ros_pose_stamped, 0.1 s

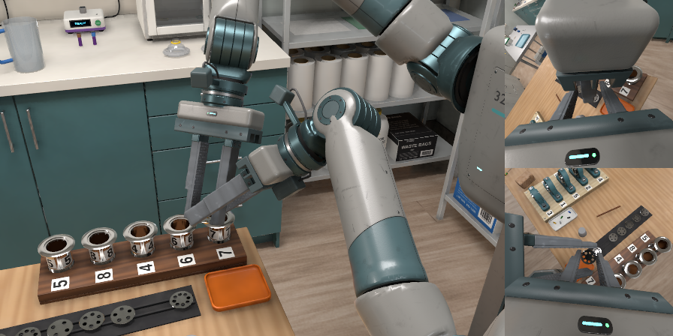R 584 -179 161, 36 36 -86, 57 -82 -11, 37. L 580 -180 162, 61 -44 -66, -78 -49 -39, 54. Camera 803 416 632, -38 -76 -53, -89 45 0
right_pose: {position: {x: 0.5842, y: -0.1788, z: 0.1606}, orientation: {x: -0.925, y: -0.275, z: -0.231, w: 0.128}}
right_gripper: {position: 0.0371}
left_pose: {position: {x: 0.5798, y: -0.1798, z: 0.1622}, orientation: {x: 0.760, y: -0.504, z: 0.411, w: 0.018}}
left_gripper: {position: 0.0543}

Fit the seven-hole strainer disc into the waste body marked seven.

right_pose: {position: {x: 0.5840, y: -0.1789, z: 0.1607}, orientation: {x: -0.925, y: -0.275, z: -0.231, w: 0.127}}
right_gripper: {position: 0.0350}
left_pose: {position: {x: 0.5700, y: -0.1726, z: 0.1740}, orientation: {x: 0.760, y: -0.503, z: 0.411, w: 0.018}}
